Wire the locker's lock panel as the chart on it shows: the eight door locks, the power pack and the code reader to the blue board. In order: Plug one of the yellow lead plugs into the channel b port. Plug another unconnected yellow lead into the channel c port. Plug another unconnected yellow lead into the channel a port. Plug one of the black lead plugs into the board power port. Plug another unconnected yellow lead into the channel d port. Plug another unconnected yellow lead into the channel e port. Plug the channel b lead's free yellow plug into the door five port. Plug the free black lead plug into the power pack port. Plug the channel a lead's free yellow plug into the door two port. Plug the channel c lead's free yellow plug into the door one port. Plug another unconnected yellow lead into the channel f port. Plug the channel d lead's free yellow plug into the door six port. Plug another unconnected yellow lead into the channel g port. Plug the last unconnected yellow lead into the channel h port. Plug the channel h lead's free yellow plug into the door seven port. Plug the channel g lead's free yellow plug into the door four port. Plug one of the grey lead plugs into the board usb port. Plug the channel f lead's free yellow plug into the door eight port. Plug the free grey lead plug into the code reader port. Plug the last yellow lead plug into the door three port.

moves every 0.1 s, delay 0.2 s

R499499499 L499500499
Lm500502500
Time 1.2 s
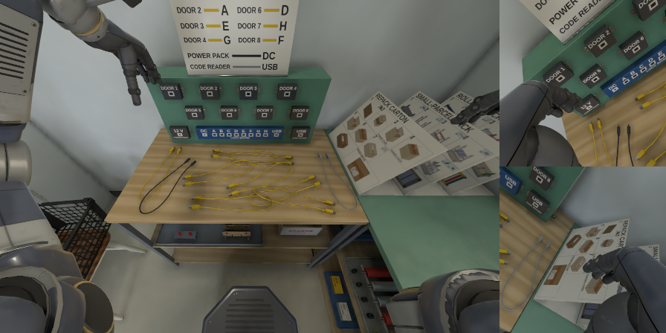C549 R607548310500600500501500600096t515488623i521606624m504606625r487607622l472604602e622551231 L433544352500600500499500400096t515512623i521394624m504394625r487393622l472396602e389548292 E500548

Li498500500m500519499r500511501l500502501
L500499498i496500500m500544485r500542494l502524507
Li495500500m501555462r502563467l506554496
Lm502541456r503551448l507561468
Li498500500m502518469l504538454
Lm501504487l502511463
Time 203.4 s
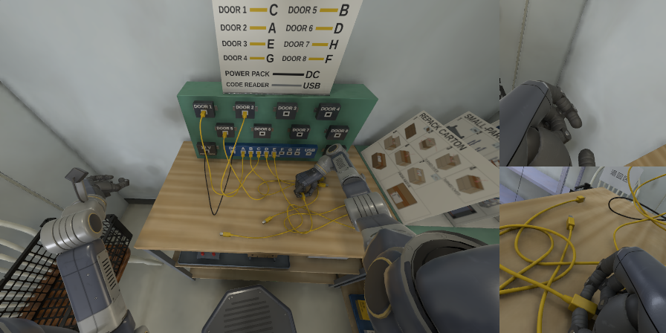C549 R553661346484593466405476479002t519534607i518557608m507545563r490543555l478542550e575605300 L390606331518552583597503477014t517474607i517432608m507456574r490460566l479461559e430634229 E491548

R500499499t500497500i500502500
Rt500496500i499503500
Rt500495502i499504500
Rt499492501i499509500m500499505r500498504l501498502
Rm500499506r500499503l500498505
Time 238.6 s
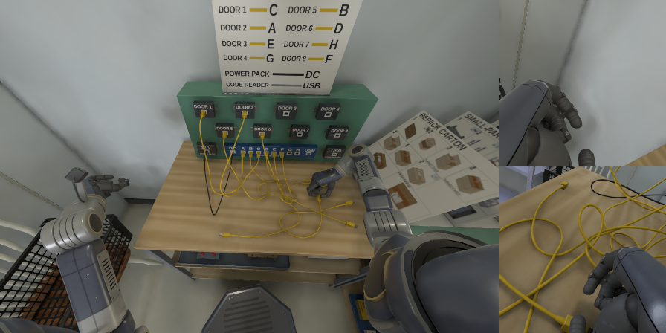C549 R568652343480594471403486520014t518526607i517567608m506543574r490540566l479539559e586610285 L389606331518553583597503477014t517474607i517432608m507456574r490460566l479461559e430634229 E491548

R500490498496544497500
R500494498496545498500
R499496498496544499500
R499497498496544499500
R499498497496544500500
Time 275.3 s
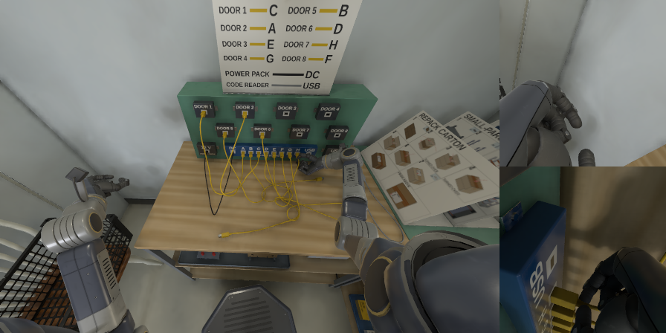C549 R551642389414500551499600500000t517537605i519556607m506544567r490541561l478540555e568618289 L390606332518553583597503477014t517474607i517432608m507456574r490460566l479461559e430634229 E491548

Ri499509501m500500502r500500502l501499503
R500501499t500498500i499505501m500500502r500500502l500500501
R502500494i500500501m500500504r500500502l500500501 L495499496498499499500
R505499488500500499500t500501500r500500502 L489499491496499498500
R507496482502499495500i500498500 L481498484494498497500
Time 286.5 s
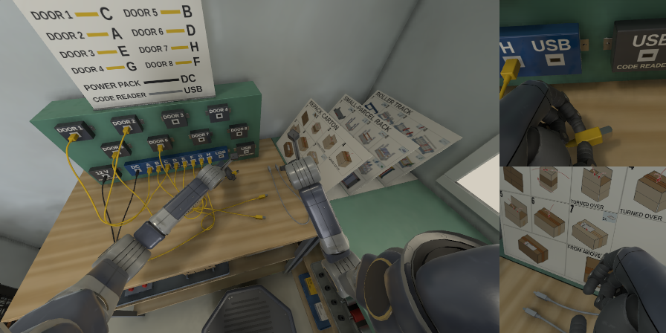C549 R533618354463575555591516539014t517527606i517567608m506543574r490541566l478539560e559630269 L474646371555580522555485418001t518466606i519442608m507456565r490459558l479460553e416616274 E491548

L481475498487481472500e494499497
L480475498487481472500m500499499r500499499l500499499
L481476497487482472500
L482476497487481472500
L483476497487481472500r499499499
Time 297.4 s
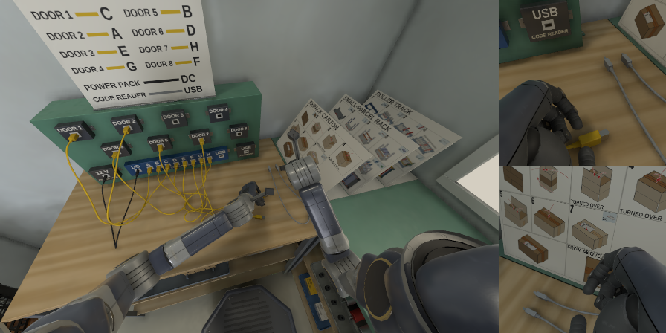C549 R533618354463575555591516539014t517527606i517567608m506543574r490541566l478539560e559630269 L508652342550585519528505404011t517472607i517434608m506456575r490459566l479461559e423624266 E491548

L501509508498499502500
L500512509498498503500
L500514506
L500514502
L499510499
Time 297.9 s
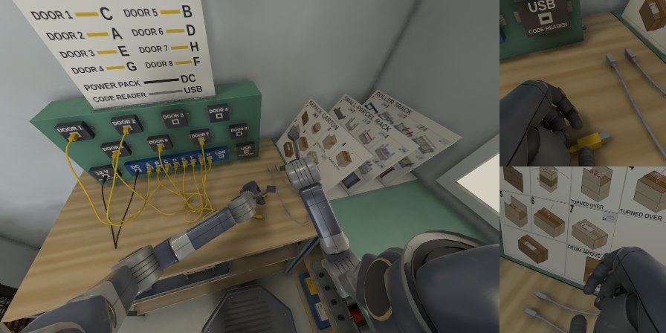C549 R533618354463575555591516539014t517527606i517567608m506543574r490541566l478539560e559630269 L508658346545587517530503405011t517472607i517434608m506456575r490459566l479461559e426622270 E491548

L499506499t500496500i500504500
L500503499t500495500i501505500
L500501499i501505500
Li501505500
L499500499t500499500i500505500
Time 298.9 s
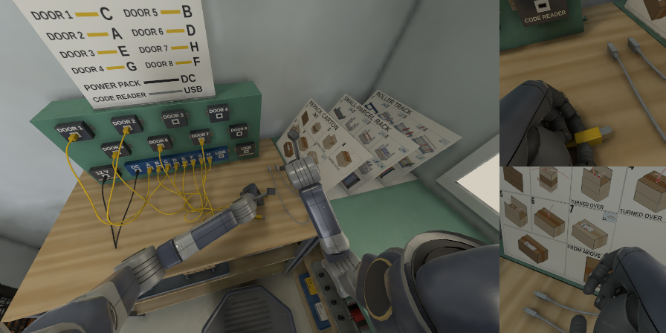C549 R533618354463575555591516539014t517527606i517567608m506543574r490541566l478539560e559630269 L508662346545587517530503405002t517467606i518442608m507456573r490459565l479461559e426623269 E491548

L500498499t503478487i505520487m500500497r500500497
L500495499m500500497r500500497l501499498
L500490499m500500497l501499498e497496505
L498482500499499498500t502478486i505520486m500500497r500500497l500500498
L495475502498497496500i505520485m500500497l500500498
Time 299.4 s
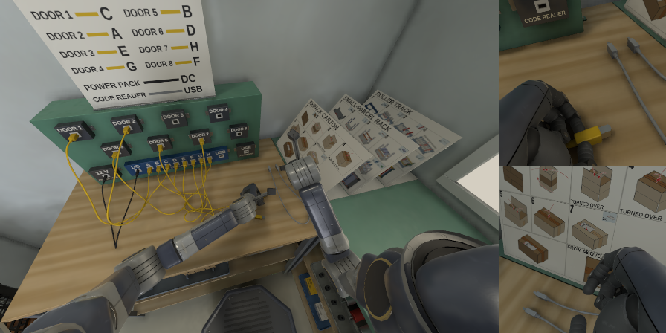C549 R533618354463575555591516539014t517527606i517567608m506543574r490541566l478539560e559630269 L508660346546587517530503405001t518466607i518443608m507456569r490459561l479460555e426622270 E491548

L491469506495493492500
L487465509492489487500m500500497r500499498l500499498
L482463512489485481500e494494506
L479463514487483478500
L478464515486482477500m500499499r499499499l500499499
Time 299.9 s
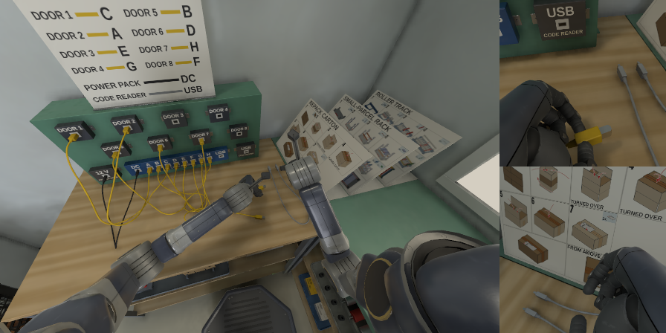C549 R533618354463575555591516539014t517527606i517567608m506543574r490541566l478539560e559630269 L503643350560578516544484412001t518466607i518443608m507456564r490459558l479459552e423620272 E491548

L478464515486481476500
L478464514486480476500
L478464514486481476500r500499499e497492510
L479464514486481476500
L479464514485481476500
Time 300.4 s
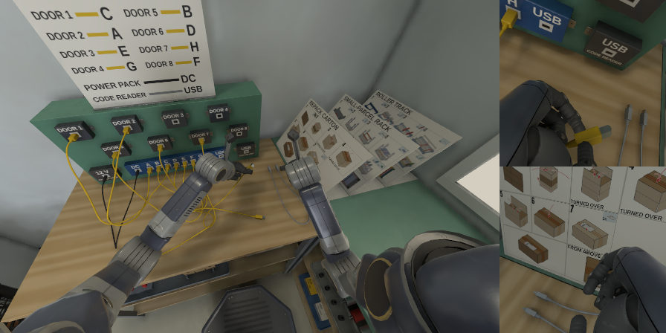C549 R533618354463575555591516539014t517527606i517567608m506543574r490541566l478539560e559630269 L492622359583550525554440441002t518466607i518443608m507455563r490458557l478458551e422617275 E491548

L480465514485481476500
L480464514486481476500
L481464513487481476500
L481465513486481477500e500488512
L482468514487482478500e499486513
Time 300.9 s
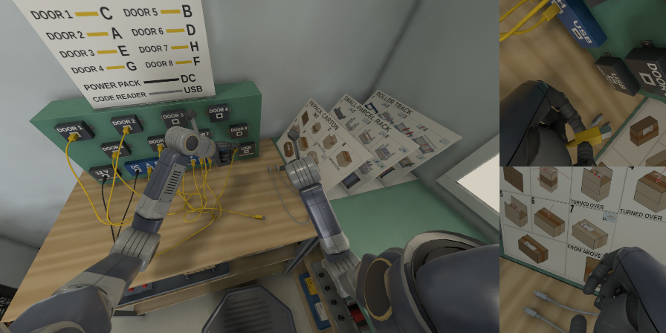C549 R533618354463575555591516539014t517527606i517567608m506543574r490541566l478539560e559630269 L482603368586523545536410477002t518466607i518443608m507455563r490457556l478458551e423612281 E491548

L483472516489484480500
L487481516491488485500
L490489514494492490500
L493496511497495494500i505522485
L496500508
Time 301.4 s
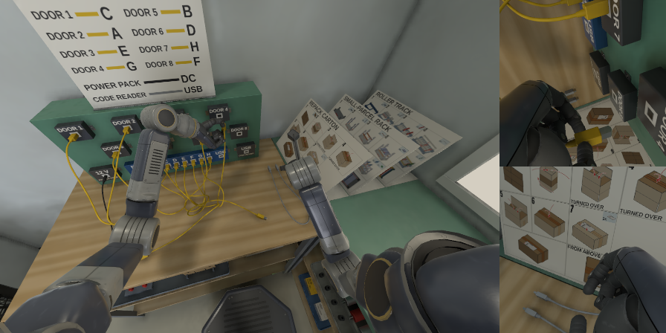C549 R533618354463575555591516539014t517527606i517567608m506543574r490541566l478539560e559630269 L473588377575506566504400504002t518466607i518443608m507455563r490457556l478458551e424606287 E491548

L499501504
Lt503477485i505522484
hold
hold
hold
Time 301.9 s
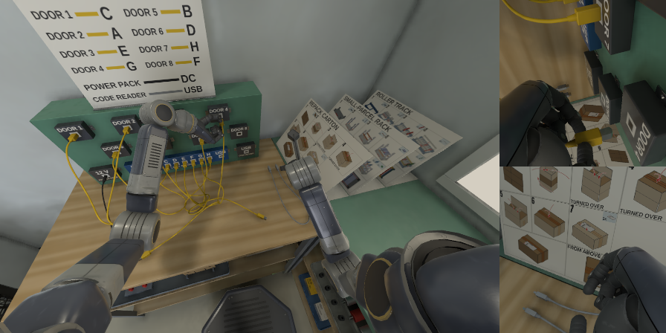C549 R533618354463575555591516539014t517527606i517567608m506543574r490541566l478539560e559630269 L471588381573504568500400506002t517466607i518443609m507455563r490457556l478458551e424606288 E491548

L498500502500500501500
L497500505
L497500509499500502500
L497499511
L497499510500499501500
L497499509
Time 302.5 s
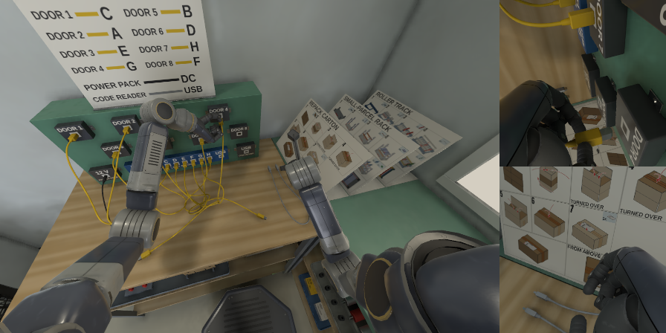C549 R533618354463575555591516539014t517527606i517567608m506543574r490541566l478539560e559630269 L470589384573506568503400507002t517466607i518443609m507455563r490457556l478458551e424602290 E491548

L498499506
L498499504
hold
hold
hold
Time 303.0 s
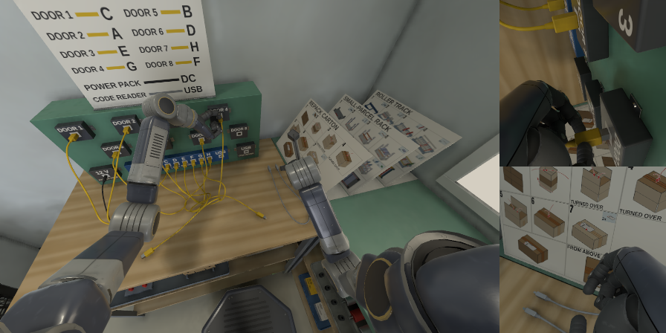C549 R533618354463575555591516539014t517527606i517567608m506543574r490541566l478539560e559630269 L469589388573507568503400507002t517466607i518443609m507455563r490457556l478458551e424601292 E491548

hold
hold
L498498502
L498497504
L497497505
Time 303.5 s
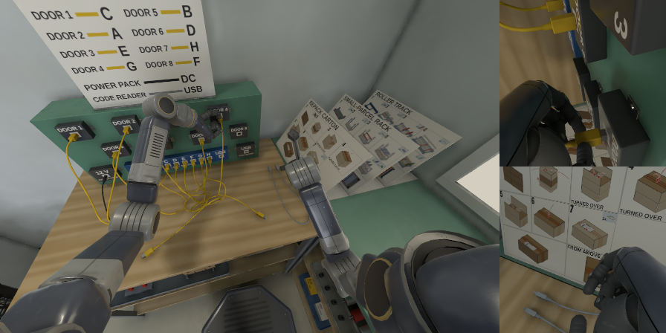C549 R533618354463575555591516539014t517527606i517567608m506543574r490541566l478539560e559630269 L469589389573507568503400507002t517466607i518443609m507455563r490457556l478458551e424600292 E491548

L496497507
L496497508
L496497509
L496497508
L498497506
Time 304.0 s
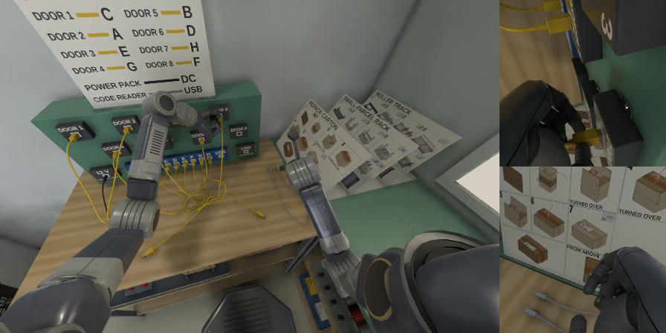C549 R533618354463575555591516539014t517527606i517567608m506543574r490541566l478539560e559630270 L468588391573507568503400507001t515465606i518442610m507455563r490457556l478458551e424599294 E491548

L497497506
hold
L498498504
L499499502
L499499501
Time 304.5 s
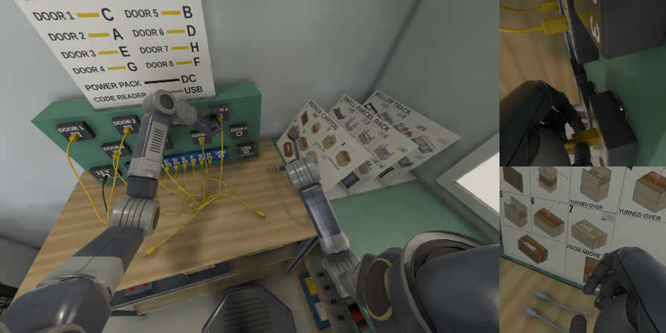C548 R533618355463575555591516539014t517527606i517567608m506543574r490541566l478539560e559630270 L468588392573507568503400507001t515465606i518442610m507455563r490457556l478458551e425598294 E491548

hold
hold
hold
hold
L499498500t505479487i505521484
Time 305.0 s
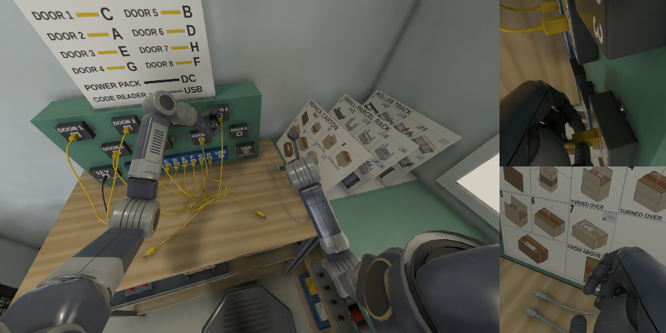C549 R533618354463575555591516539014t517527606i517567608m506543574r490541566l478539560e559630269 L468588391573507568503400507001t515465606i518442610m507455563r490457556l478458551e425599293 E491548

Lt502490495i502511494
L499499499t500501500i500500501
Lt500502500i500498500
Lt500504501i500497500
Lt500504500i500496499
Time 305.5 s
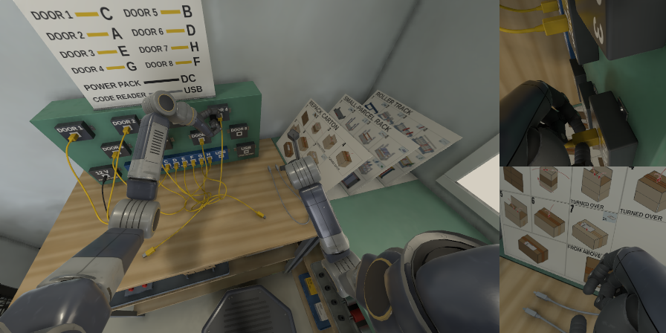C549 R533618354463575555591516539014t517527606i517567608m506543574r490541566l478539560e559630269 L468588390573507568503400507003t515467606i518441610m507455563r490457556l478458551e425599293 E491548

Lt501508500i499489498m500501504r500502502l500501501
Lt502505499i499492498m500500506r500501504l500500503
Lt502503500m500500506l500501503
Lm500500506r500501506l501502506
R498501501500500499500t500502499i500498499 L499499497i500501500m500501505r500501505
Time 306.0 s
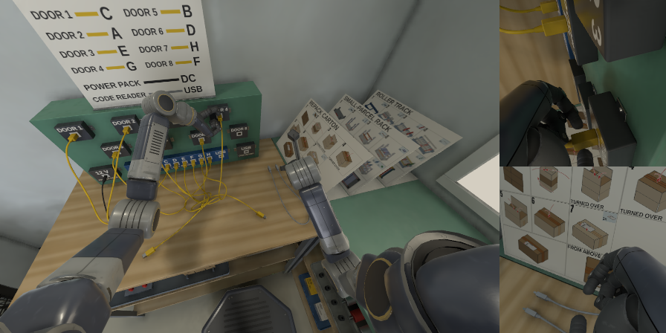C549 R533618354463575555591516539014t517527606i517567608m506543574r490541566l478539560e559630269 L468588390573507568503400506015t516474606i517431608m507456569r490459559l478459554e425599292 E491548

R494505506500501497500t500508498i501492497m500500498r500500498l501500499 L498499492r500501505
R488511513499502494500t500502499i500498499m499500500r500499500l501500500 L493499485r500500502l500500502
R480519521498504491500t501508497i501492497m500500498r500500498l500500498 L486499477500500501500m500500501r500500502
R473526529498505488500t500498501i500500501m500500501r500500501l500500501 L478498470500500503500t500499500e484512486
R467531535498506485500t500504499i501494498m500500499r500500499l500500499 L469499464500500505500
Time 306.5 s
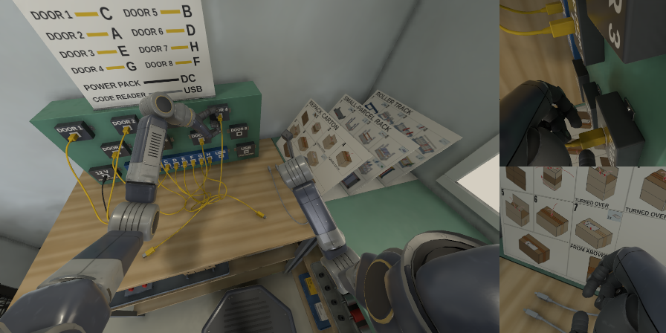C549 R529622358469578554592511537007t517531605i518563606m506543573r490540565l479539559e558628275 L466588386573507568503400506014t517474607i517432608m507457573r490460565l478461559e422603289 E491548

R467534537498506484500t499496502i499504502m500500502r500500501l500500501 L461500461500499506500
R471535535498505485500r500500501 L455500461500498508500
R480534530499504488500t500496502 L452500460499499510500
R490530522499503491500e479484520 L451500460499499510500e477505480
R498524514499502495500 L451501460499498511500e478505478
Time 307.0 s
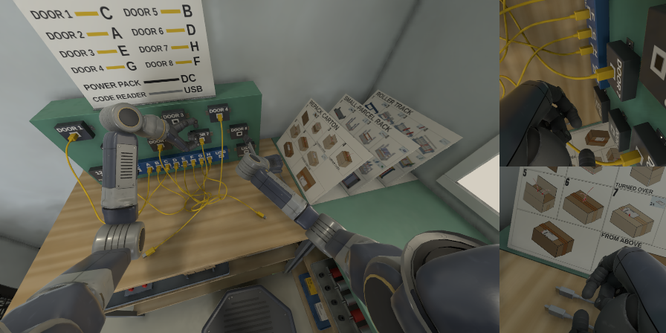C549 R515641378498585552595486527008t517530606i518563607m506543574r490540566l478539559e546618294 L446588366570515570515401507014t517474607i517432608m507457574r490460566l478461559e412610278 E491548

R504517507 L451503460499498511500e480505477
R506510502500500500500 L452504460499498512500e472502471
R504504500 L452504460500498512500e462496461
L452506460499498513500e459492453
L453508460499498513500e466492451
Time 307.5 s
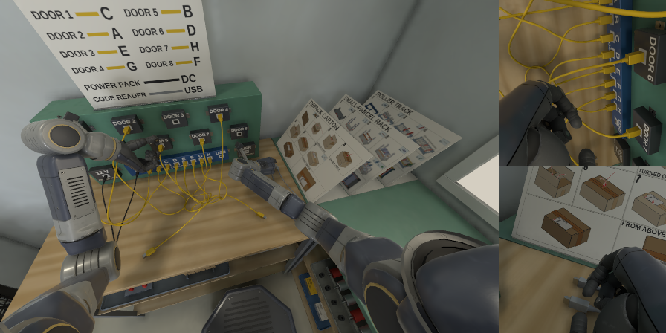C549 R515652384505585552595479525009t517530607i518564608m506543574r490540566l478539559e543616297 L415591343561531573537407509014t517474607i517432608m507457574r490460566l478461559e397612262 E491548

L454510460498498514500e480498456
L455511460498497515500e493504462
L457514461498497516500e501509463
L458517461498497517500e507512463
L460521461498496518500e514515463
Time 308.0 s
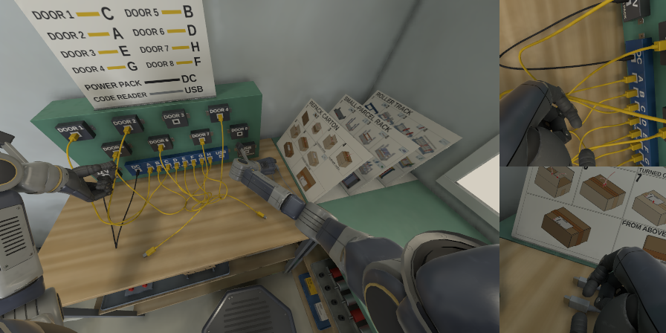C549 R515652384505586552595479525009t517529607i518564608m506543574r490540566l478539559e543616297 L389598321546548575560421513014t517474607i517432608m507457574r490460566l478461559e388612238 E491548

L463525461498496520500
L468527464497496521500
L475527469497496519500
L482524477498496516500e542524490
L489518485499497512500e539520502
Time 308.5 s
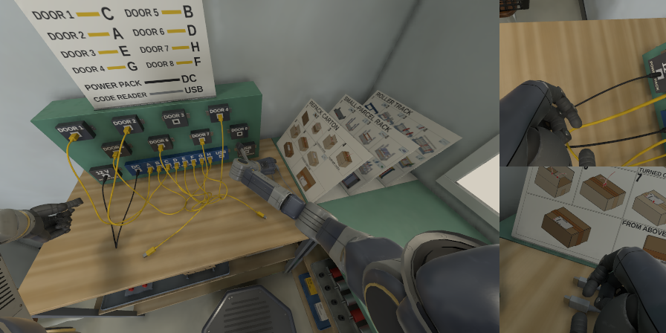C549 R515651384505585552595479525009t517529607i518564608m506543574r490540566l478539559e543616298 L370611303523562575581445520014t517473607i517432608m507457574r490460566l478461559e403623220 E491548

L495511491499498507500e528513506
L499504496499499503500
hold
hold
hold
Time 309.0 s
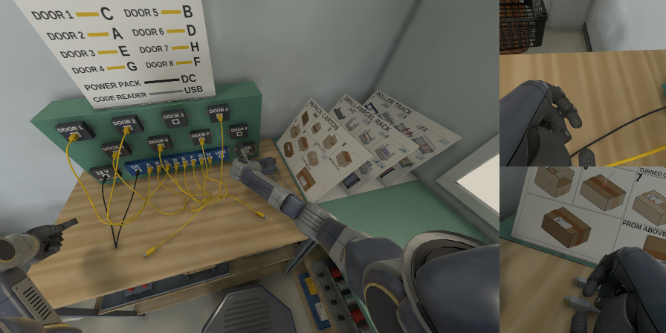C549 R515652384505585552595479525009t517529607i518564608m506543574r490540566l478539559e543616297 L364619297511566574588459524014t517473607i517432608m507457574r490460566l478461559e415629220 E491548

hold
L502500499
hold
hold
R505502500
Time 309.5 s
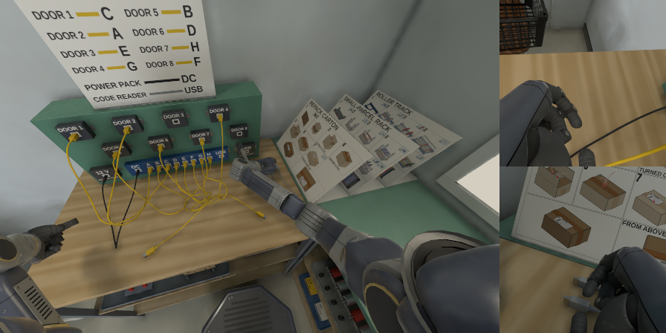C549 R515652384505585552595479525009t517529607i518564608m506543574r490540566l478539559e543616297 L364619297511566574588459524014t517473607i517432608m507457574r490460566l478461559e415630221 E491548

R510505502
R515510503499500500500
R517514503
R513516502
R508516501
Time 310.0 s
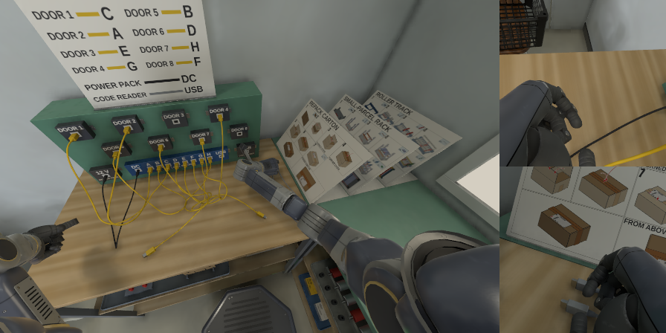C549 R520656386505586551595480525009t517529607i518564608m506543574r490540566l478539559e545617296 L364619297511566574588459524014t517473607i517432608m507457574r490460566l478461559e415630221 E491548

R504512500500500500500 L501499499
R501507500t500504500i500496500
R500504499t500505500
R501502499i501495500
Ri501495500
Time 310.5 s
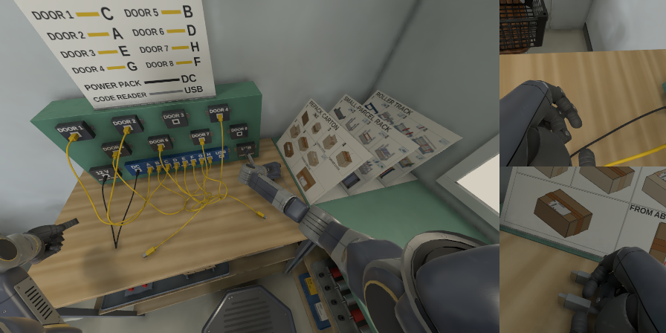C549 R522662386505586551595480525006t518532607i518562608m506543574r490540566l478539559e545618295 L365619297511566574588459524014t517473607i517432608m507457574r490460566l478461559e416630221 E491548

Ri501495500
Rt499502499i500495500
Rt500499500i500499500
Rt500507496i501493496m500500498r500500499l501500499
Rt501515491i503486490m500500497r500500497l501500497
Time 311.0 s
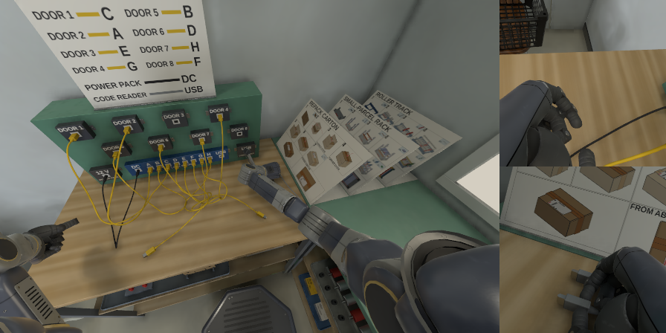C549 R522662386505586551595480525001t518534607i518556608m506543574r490540566l478539559e545618295 L365619297511566574588459524014t517473607i517432608m507457574r490460566l478461559e415630221 E491548

R501500499t502521487i504482487m500500497
R501496499t502518489i504484489m500500497r500500497
R501490499t502520487i504483488m500500497r500500497l500500498
R498483499499500503500t502516490i503486491m500500497l500500498
R494479498498500506500t501512493i502490494m500500497r500500497l500500498
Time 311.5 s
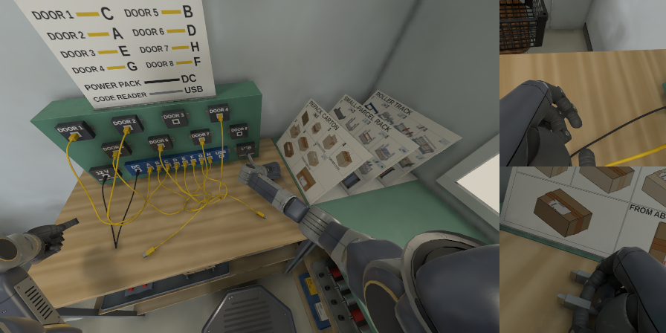C549 R522659386505586550595480525000t518535606i519556607m506543569r490540562l479540556e546618295 L365619297511566574588459524014t517473607i517432608m507457574r490460566l478461559e415630221 E491548

R487478496497500512500t500508495i501493496m500500497r500500497l501501498
R479480495495501518500m500500497l501501498
R471484493493501525500m500500497r500501497l500501498e497496505
R464488492492500531500e497498503
R463490491491500533500t501512494i502489495m500501498l500501498e496500500
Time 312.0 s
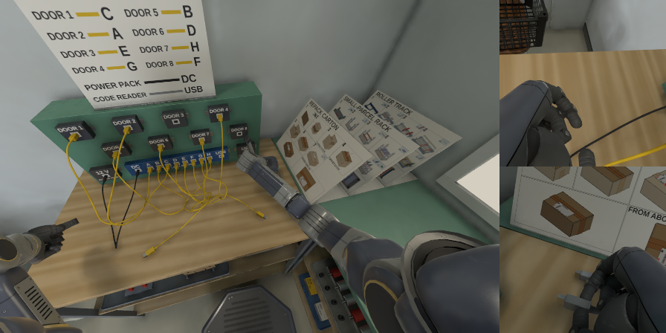C549 R511650384480588544596509525000t518535606i519556607m506543565r490540558l479541553e545617297 L365619297511566574588459524014t517473607i517432608m507457574r490460566l478461559e415630221 E491548

R462491491491500533500t502514493i503487493r499501499l500501499
R461492491491500534500t502516491i503485491m500501499l500501499
R461493490491499534500t503518489i504484489m500501499r499502499
R461493490491499534500t503521487i504482487
R461494491491500533500t503522486i504481486
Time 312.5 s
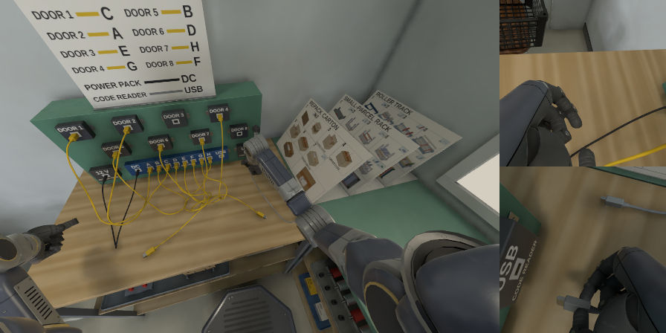C549 R487644379430565530571568518000t517534607i519555608m506545563r490542556l478542551e542618295 L365619297511566574588459524014t517473607i517432608m507457574r490460566l478461559e415630221 E491548

R462496493491500531500
R466499496492500528500t503522485
R473502501494500522500t503523485i504479485
R481504505496500515500
R489504506498500508500
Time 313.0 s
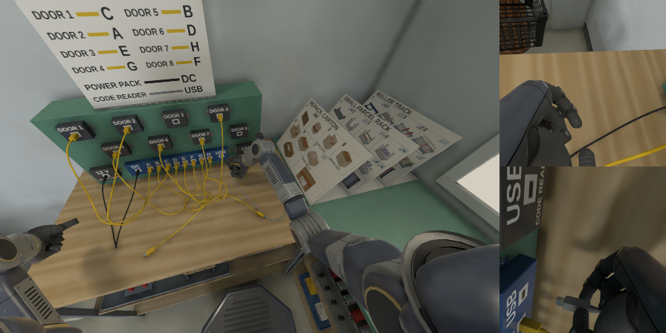C549 R466641377406523524525597505000t517535607i519555608m506545563r490543556l478542551e538620292 L365619297511566574588459524014t517473607i517432608m507457574r490460566l478461559e415630221 E491548

R496504506
R499502503500500501500t503522486i504480486
Rt502518489i503484489m500500499r500501499l500500499
Rt502514492i502487492
Rt502513493i502488493
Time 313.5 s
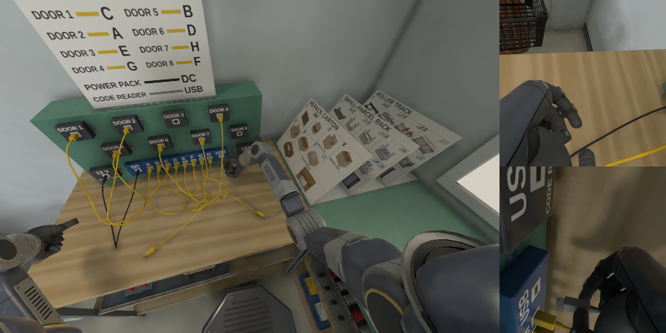C549 R463642379404516523517599503000t517535607i519555609m506545562r490543555l478542550e536618294 L365619297511566574588459524014t517473607i517432608m507457574r490460566l478461559e415630221 E491548

R501500499
Rm500500501
hold
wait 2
R500499503496501502500
R499499507491502504500
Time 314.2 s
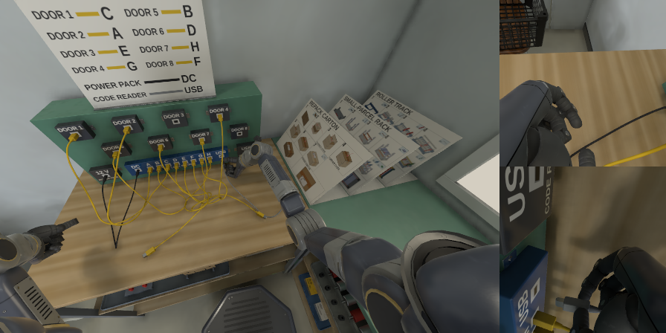C549 R463643379404516523517598503000t517535607i520555609m506545563r490543555l478542550e536618294 L365619297511566574588459524014t517473607i517432608m507457574r490460566l478461559e415630221 E491548

R499499508490502505500
R500499507491502505500
R500498504494501503500
hold
hold
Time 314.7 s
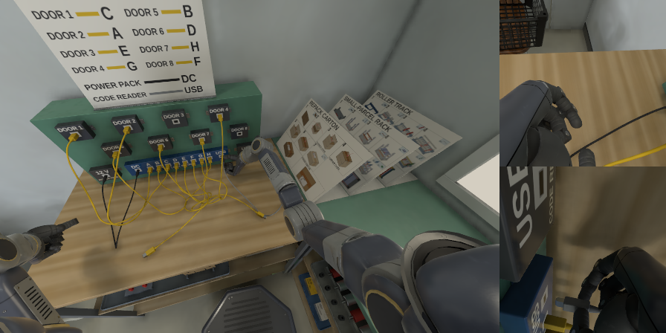C549 R462642383404512524509599487000t517535607i520555609m506545563r490543555l478542550e534613299 L365619297511566574588459524014t517473607i517432608m507457574r490460566l478461559e415629220 E491548

hold
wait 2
R502499499
hold
R502499500
hold
